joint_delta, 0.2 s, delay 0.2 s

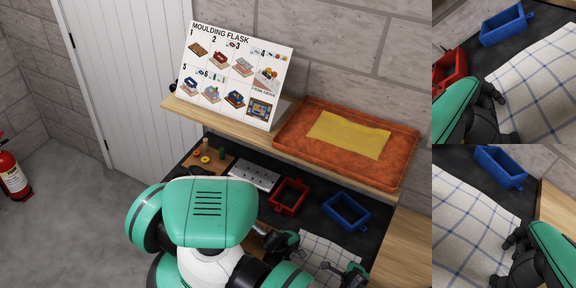R joints 77 72 -116 114 -159 31 -98, 419 -255 795, -2 13 -99, 100 9 -1, 28, tips 15 17 125, 15 77 126, 6 43 74, -10 40 66, -22 39 59. L joints 64 20 -103 103 18 -75 108, 400 -51 795, 1 -13 -99, -100 -7 0, 32, tips 15 -15 124, 15 -80 126, 6 -43 74, -10 -40 66, -21 -39 60. Torso joints 310. Base. Camera -370 -382 2186, 53 47 -70, 63 -78 -4

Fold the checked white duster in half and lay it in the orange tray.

R500496497496507500497492t500507500i500498500m500500500r500500500l500500500 L498498499494502503499496t500495500i500505500m500500500l500500500 B500500500
